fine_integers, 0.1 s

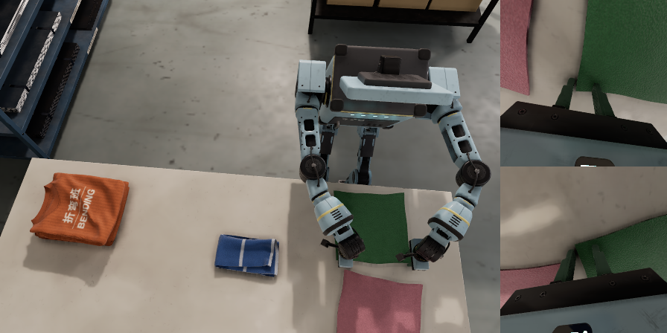R 643 -72 839, -8 0 -100, -100 1 8, 32. L 627 198 836, -7 -1 -100, -100 -5 7, 34. Base. Camera 1071 -351 2418, -45 -7 -89, -10 99 -3
64342,-7204,83887,21736,-21907,-802,3207,62721,19849,83649,22364,-21241,-718,3384,0,0,0

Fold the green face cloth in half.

64342,-7204,83487,21734,-21907,-799,3207,62722,19849,83249,22360,-21239,-722,3384,6,-12,0
